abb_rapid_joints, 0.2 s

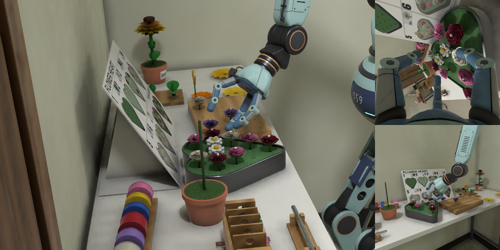R joints -12 31 128 0 -38 -152, 539 131 906, 76 19 -63, -65 36 -68, 76, tips 0 -44 147, 44 24 148, -38 22 146. Torso joints 278. Base. Camera 1031 1393 1442, -28 -89 -37, -94 33 -8
MoveAbsJ [-12.5,31.3,127.6,-0.4,-37.7,-152.0], vmax, fine, tool0;
g_MoveTo 75.7;
Set_thumb [0.0,-43.7,146.6];
Set_index [43.8,24.4,147.7];
Set_middle [-37.9,21.7,146.4];
Set_torso [277.5];
Set_base [0.0,0.0,0.0];

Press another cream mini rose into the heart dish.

MoveAbsJ [-11.4,26.9,127.2,-0.8,-29.6,-143.7], vmax, fine, tool0;
g_MoveTo 86.1;
Set_index [50.9,42.1,145.6];
Set_middle [-37.9,22.3,146.3];
Set_base [-0.1,0.0,0.0];
